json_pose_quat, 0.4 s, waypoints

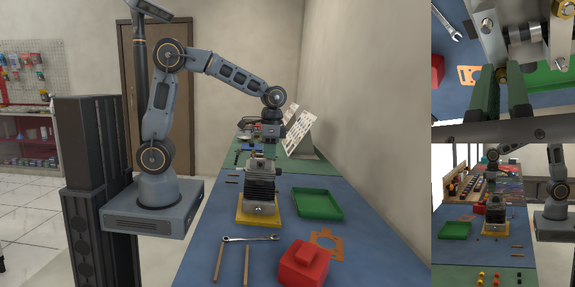R 432 62 229, 0 -1 -100, 6 100 -1, 12. Base. Camera 382 -715 456, -16 96 -25, 99 17 1
{"arm": {"position": [0.432, 0.062, 0.229], "rotation": [0.001, 0.028, 1.000, -0.006], "gripper": 0.012}, "base": [0.000, 0.000, 0.000]}

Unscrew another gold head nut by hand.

{"arm": {"position": [0.432, 0.063, 0.229], "rotation": [0.001, 0.030, 1.000, -0.006], "gripper": 0.027}}
